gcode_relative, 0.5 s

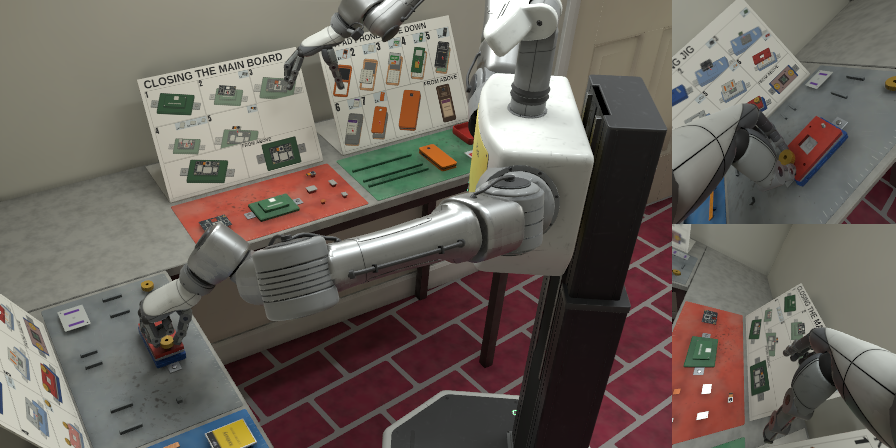R 483 -474 241, 0 0 -100, 100 0 0, 104, tips 9 -10 133, 25 112 135, 7 113 135, -11 113 131. L 680 233 49, 2 1 -100, -94 -34 -2, 10, tips 16 -33 133, 17 -69 135, 7 -49 67, -12 -47 61. Base. Camera 278 1295 1096, 7 -81 -58, -100 -9 1

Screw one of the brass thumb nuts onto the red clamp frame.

T1 G91 G1 X-0.1 Y0.4 Z0.2
T2 G91 G1 X-1.1 Y0.4 Z0.2 A0.2 B0.1 C-25.1 S0.0
T2 M100 (thumb) -1.8 11.5 3.4
T2 M100 (index) -2.2 -10.7 3.6
